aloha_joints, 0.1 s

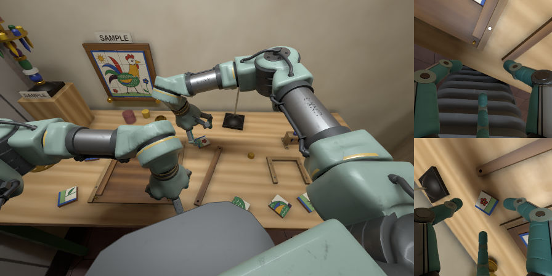R joints 96 20 -107 90 -137 116 122, 549 -169 102, 10 -39 -92, 4 92 -39, 77, tips 0 -46 147, 40 23 147, -41 24 147. L joints 86 10 -91 125 -130 111 23, 321 -16 103, 0 0 -100, 57 -82 0, 77, tips 0 46 147, 40 -23 146, -40 -23 147. Torso joints 298. Base. Head -21 47. Camera 101 -29 572, 63 -24 -73, -36 -93 0
[1.506, 0.171, -1.583, 2.175, -2.274, 1.942, 0.405, 0.54, 0.000, 0.046, 0.147, 0.040, -0.023, 0.146, -0.040, -0.023, 0.147, 1.676, 0.352, -1.871, 1.569, -2.386, 2.017, 2.128, 0.54, 0.000, -0.046, 0.147, 0.040, 0.023, 0.147, -0.041, 0.024, 0.147, 0.298, 0.000, 0.000, 0.000, -0.367, 0.820]

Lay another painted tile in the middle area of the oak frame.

[1.493, 0.019, -1.580, 2.083, -2.295, 1.941, 0.464, 0.54, 0.000, 0.047, 0.147, 0.041, -0.024, 0.146, -0.040, -0.023, 0.147, 1.731, 0.549, -1.942, 1.721, -2.416, 1.926, 1.943, 0.54, 0.000, -0.046, 0.147, 0.040, 0.023, 0.147, -0.041, 0.024, 0.147, 0.298, 0.000, 0.000, 0.000, -0.367, 0.820]
